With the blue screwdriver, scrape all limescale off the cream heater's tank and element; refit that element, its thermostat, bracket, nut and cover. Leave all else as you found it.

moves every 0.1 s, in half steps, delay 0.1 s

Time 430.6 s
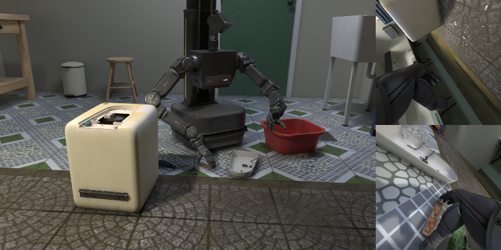C518 R533687645501600499579498438081t513483600i518595601m504595602r490596599l477593582e454602676 L612610585529525408596498529045t513489605i518432606m503432605r490431602l477430591e631588704

hold
hold
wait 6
Rt500502501i500495502m500498501r500498501l500495504
Rt500507504i500493504m500493503r500492503l500492505
Rt500510504m500490503r500490503
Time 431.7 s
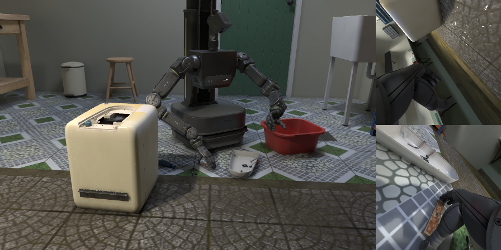C518 R533688645501600499579498438081t513484600i518593602m504594602r490595599l477590584e454603677 L612610585529525408596498529045t513489605i518432606m503432605r490431602l477430591e631588704

Rt500506503i500496502m500496502r500496502
Rt500504502i500496502m500497501r500497501
Rt500499500i501500500r500496500l499500500
Rt500506501i500498500m500496500
Rt500511502i500496501m500495500
Rt500514502i499495501
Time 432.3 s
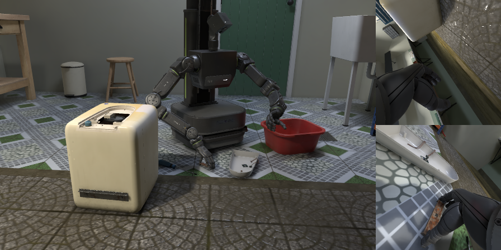C518 R533688645501600499579498438081t513489603i518589604m504587605r490584602l477582589e454602677 L612610585529525408596498529045t513489605i518432606m503432605r490431602l477430591e631588704

Rt500515503i500491502m500492500r500499500
Rr500495500l500498501
Rt500512503i500493502
Rt500512503i500495501m500495500
Rt500511503i500496501
hold
